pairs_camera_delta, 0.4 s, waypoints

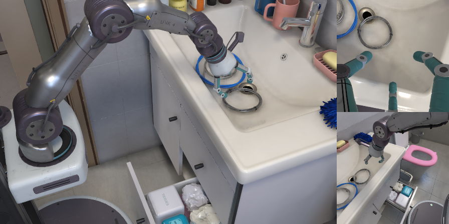R 184 -86 1068, 48 48 74, 25 73 -64, 75, tips 0 -44 123, 38 22 123, -39 23 123. Camera 1572, -1 -71 -71

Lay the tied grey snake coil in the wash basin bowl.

position x=-5 y=-3 z=-6 rotation rx=+0.0 ry=-0.1 rz=+0.2 grip=+1 thumb thumb_x=+0 thumb_y=+1 thumb_z=+0 index index_x=+0 index_y=+1 index_z=+1 middle middle_x=+0 middle_y=-1 middle_z=+0
